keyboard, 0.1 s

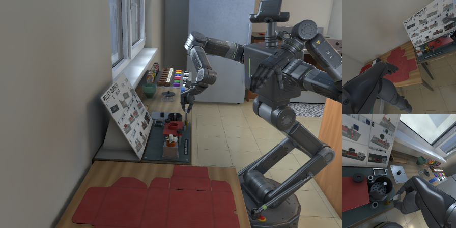R 91 533 1440, -1 100 1, -66 -2 75, 3, tips 16 35 124, 16 60 125, 7 45 62, -10 43 56, -22 42 50. L 351 296 1054, 0 100 0, 96 0 28, 96, tips 15 12 123, 21 -106 124, 4 -106 125, -13 -107 122, -28 -104 102. Base. Camera 630, 1 36 93, 100 -2 0

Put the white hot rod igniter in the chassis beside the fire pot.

R> f2 x3
